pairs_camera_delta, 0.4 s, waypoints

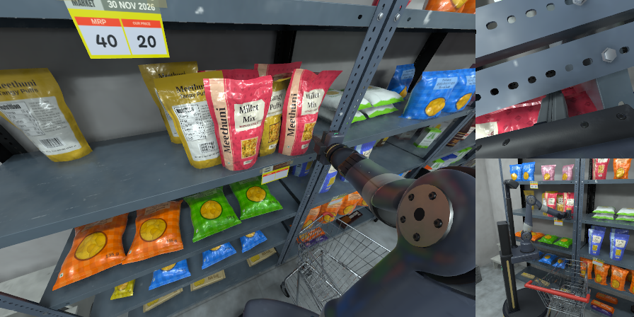R 308 -85 630, -10 -51 86, 2 86 51, 0. Base. Head 13 38. Camera 1613, 0 -79 -61

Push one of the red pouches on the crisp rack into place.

position x=-3 y=-12 z=+16 rotation rx=+0.1 ry=+0.0 rz=+0.0 grip=+4 | base forward=+0 left=+0 turn_left=+0.0 | head pan=-0.1 tilt=+0.0
